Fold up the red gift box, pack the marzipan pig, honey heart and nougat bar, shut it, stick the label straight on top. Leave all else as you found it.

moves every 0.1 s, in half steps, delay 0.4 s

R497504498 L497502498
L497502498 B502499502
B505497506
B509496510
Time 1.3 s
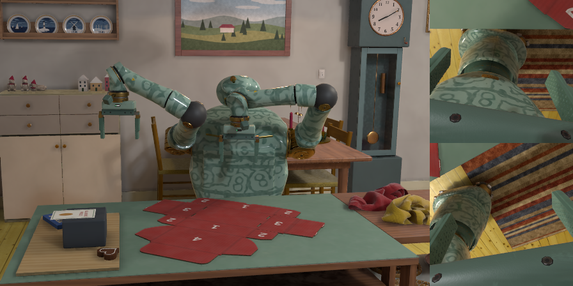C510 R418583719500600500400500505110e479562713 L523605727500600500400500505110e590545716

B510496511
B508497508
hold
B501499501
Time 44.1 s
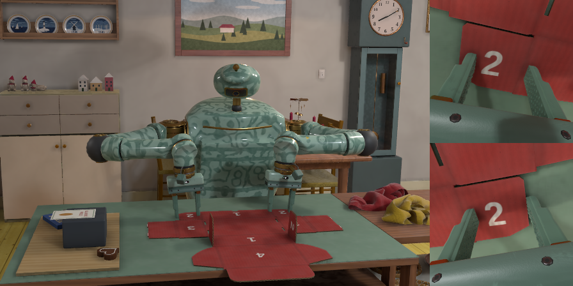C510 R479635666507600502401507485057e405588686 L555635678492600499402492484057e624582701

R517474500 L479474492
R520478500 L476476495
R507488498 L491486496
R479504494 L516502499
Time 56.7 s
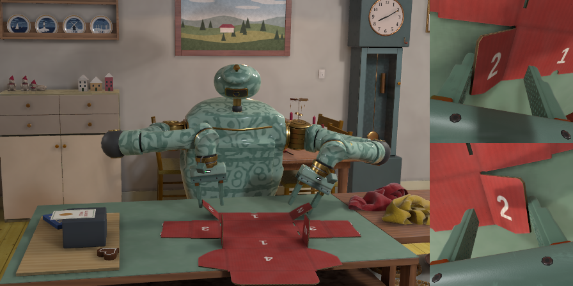C510 R500626665513599500401513497057e419582676 L569630668455589499411455497057e640593718

R544510501502500467500e514548495
R541518498502500467500 L497500498
R534530498500500470500 L492482494
R527536498500500477500 L484462491
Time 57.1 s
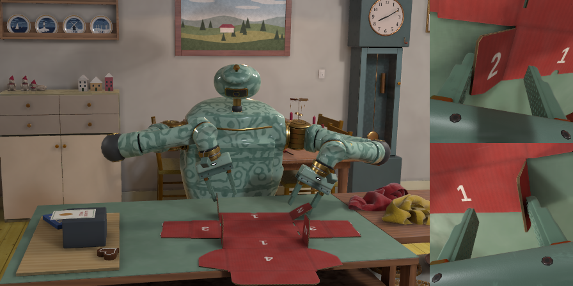C510 R511619665536593501407536497057e419586676 L568630668455589499411455497057e640593718

R516538499501500486500 L469456492499500504500
R508536499 L455460494500500510500
R502524497 L444472495500500513500
L438484496500502513500
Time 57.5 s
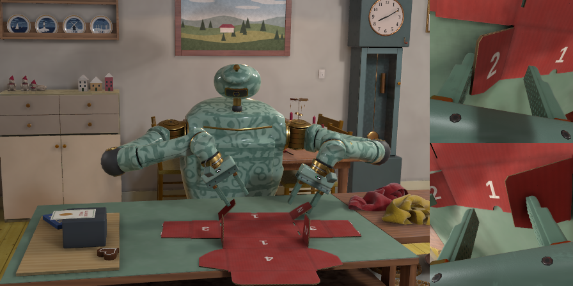C510 R520623666557582502418557498056e418598678 L568629668454589499411454497057e640592717

L436500495501500516500
L438516493501500516500
L445534496500500513500
L455544496500500510500
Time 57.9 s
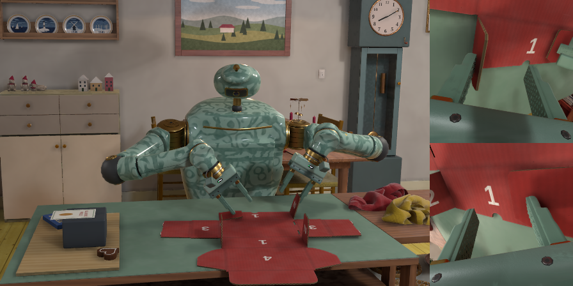C510 R523628666562578501422562498056e418604680 L559620667449586498414449498057e636589713

L471544496500500507500
L485538496
L495524496
hold
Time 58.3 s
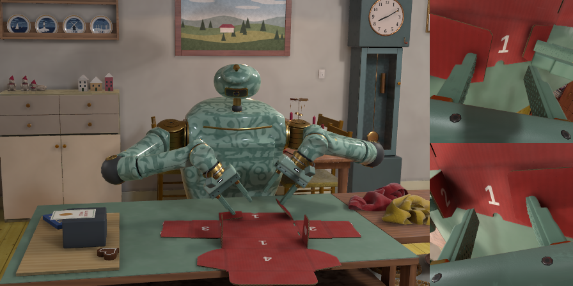C510 R523628666562578502422562498056e418604680 L546622667441581499419441498056e632594708

L498510496
hold
R497506498502500501534 L501506496501500498534
R494488495501500506500 L509488494
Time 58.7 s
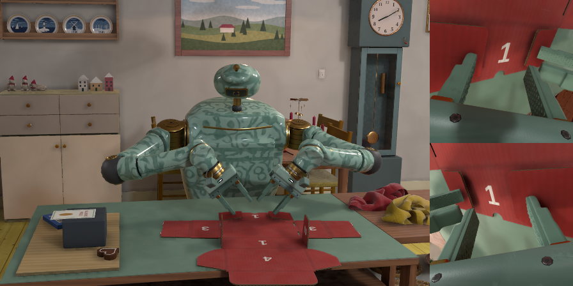C510 R523628666562579501422562498056e418604680 L542629667438579499421438498056e630599708

R485470494500502510500 L525472494500500493500
R479466494501502518500 L531472496502502481500
R464468495500500530500 L536470495500500470500
R455480496499500534500 L538478499501500466500
R454492495499500534500 L541490498501500466500
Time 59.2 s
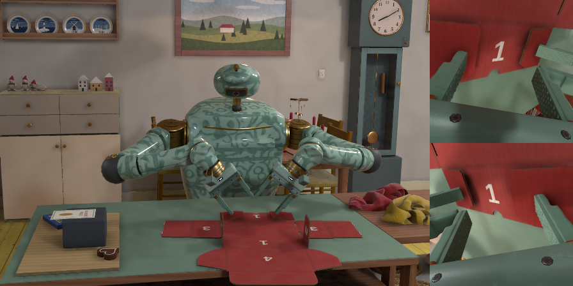C510 R522627666560580501420560498088e418603679 L543626667439579498421439498089e631597708

R452494494499500534500 L545494496501500466500
R445492494499500534500 L551492496501500466500
R428486486500500533500 L567484491502500467500
R415484473501500528500 L581482479503500470500
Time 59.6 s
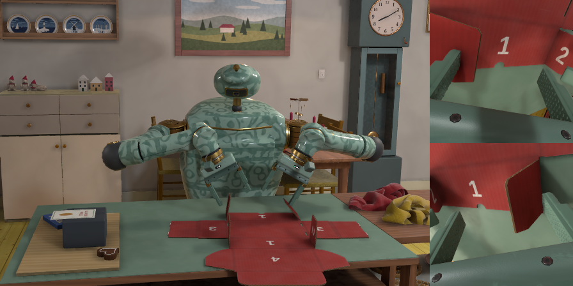C510 R517620665547588501412547498090e420590676 L550621666452588499412452498090e630586706

R416496452500500520500 L581494456501500478500e524490525
R425512433500500513500 L575510437500500487500e518512516
R431526425501500508500e494512501 L570526427500500490500e513526510
R435536426501500506500 L567536428e511530506
